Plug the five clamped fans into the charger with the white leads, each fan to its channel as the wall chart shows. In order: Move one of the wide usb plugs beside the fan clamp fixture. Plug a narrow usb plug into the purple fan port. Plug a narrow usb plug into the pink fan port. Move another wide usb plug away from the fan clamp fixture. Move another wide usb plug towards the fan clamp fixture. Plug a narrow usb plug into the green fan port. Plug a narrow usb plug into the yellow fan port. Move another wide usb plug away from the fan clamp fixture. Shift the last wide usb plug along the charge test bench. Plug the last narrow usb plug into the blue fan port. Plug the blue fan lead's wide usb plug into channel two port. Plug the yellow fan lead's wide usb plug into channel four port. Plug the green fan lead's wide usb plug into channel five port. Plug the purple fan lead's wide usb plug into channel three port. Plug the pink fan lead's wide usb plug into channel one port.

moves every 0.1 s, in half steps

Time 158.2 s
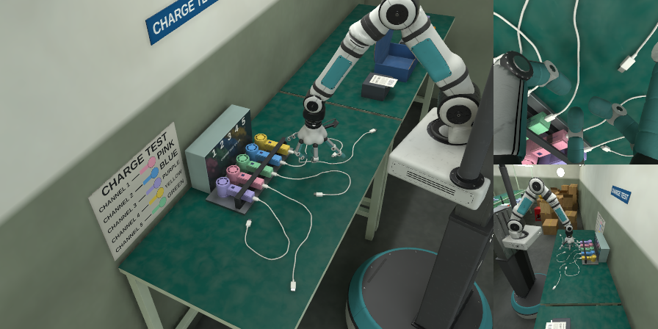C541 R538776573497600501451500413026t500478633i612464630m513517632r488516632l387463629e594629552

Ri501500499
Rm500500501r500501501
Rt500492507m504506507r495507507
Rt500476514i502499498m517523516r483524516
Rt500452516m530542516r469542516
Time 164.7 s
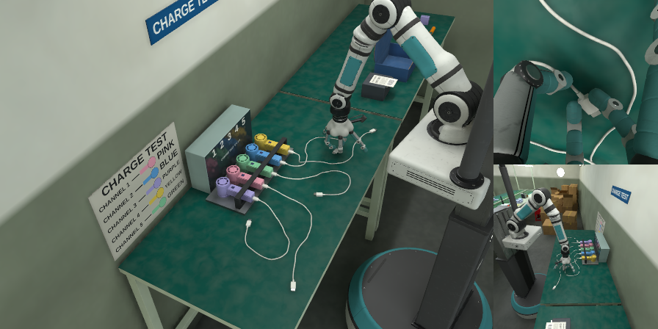C541 R574798613507600507432509428026t500481644i601467639m515517646r486516645l404469641e597642582

R502472501l504501502
R503474499
R503484499l501500501
hold
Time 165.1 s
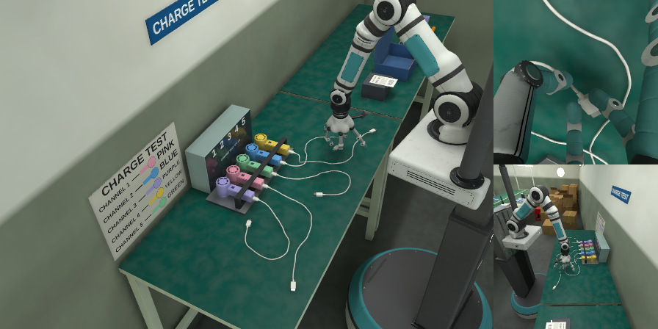C541 R574794613507600507432509428026t500481644i598468641m515517646r486516645l407469643e599639579

R502498501
hold
R500494500
R496480501500504500500
R482464503502506501500
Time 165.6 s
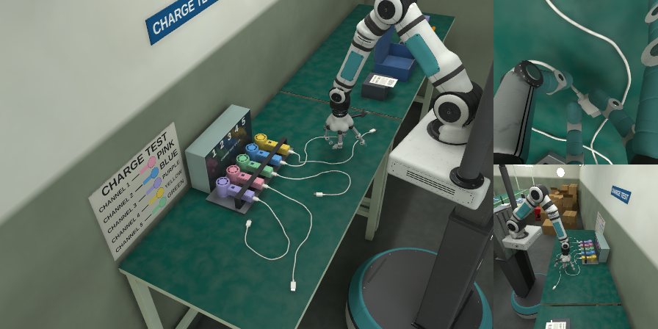C541 R573792613507600507430510429026t500481644i598468641m515517646r486516645l407469643e599638579

R448462511502516501500
R417470518500528500500
R394476523500536500500
R388476523499538502500
